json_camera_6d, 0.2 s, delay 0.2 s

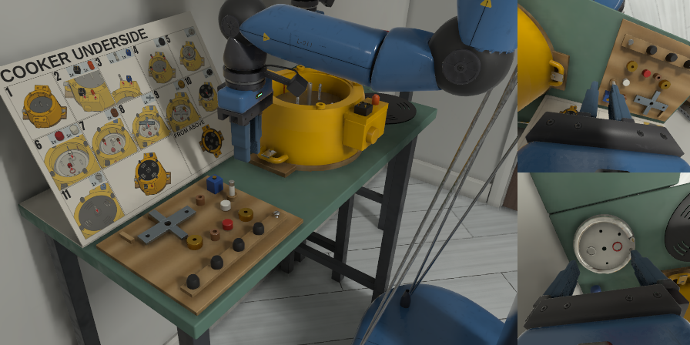R 114 -304 1299, 0 84 54, 78 33 -53, 94. L -20 -40 852, 1 84 55, -52 47 -71, 22. Base. Camera 520, 0 -84 -54
{"right": {"position": [0.114, -0.304, 1.299], "rotation": [0.624, -0.422, 0.658, 0.781, 0.335, -0.527], "gripper": 0.094}, "left": {"position": [-0.020, -0.040, 0.852], "rotation": [0.856, 0.274, -0.437, -0.516, 0.473, -0.714], "gripper": 0.022}, "base": [0.000, 0.000, 0.000]}

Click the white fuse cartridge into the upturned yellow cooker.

{"right": {"position": [0.114, -0.304, 1.299], "rotation": [0.624, -0.422, 0.657, 0.781, 0.334, -0.527], "gripper": 0.094}, "left": {"position": [-0.048, -0.004, 0.857], "rotation": [0.870, 0.264, -0.417, -0.494, 0.470, -0.732], "gripper": 0.022}, "base": [0.000, 0.000, 0.000]}
